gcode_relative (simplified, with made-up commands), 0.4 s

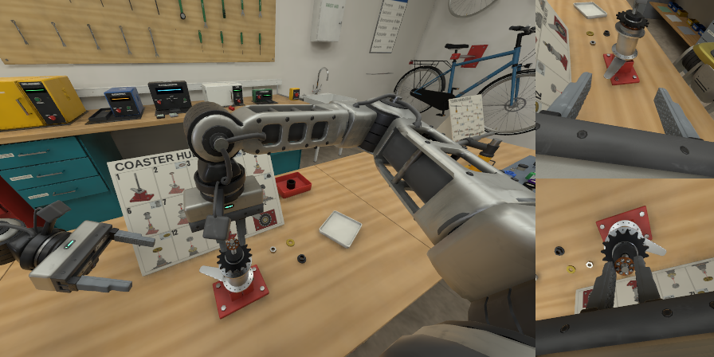R 337 -77 191, 0 0 -100, 9 100 0, 24. L 414 98 141, -37 -85 -37, -92 40 0, 79. Base. Camera 119 -40 474, 74 -38 -56, -45 -89 0

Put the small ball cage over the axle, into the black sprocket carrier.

T1 G91 G1 X0.0 Y0.0 Z-19.1 A0.0 B0.0 C0.0 S14.4
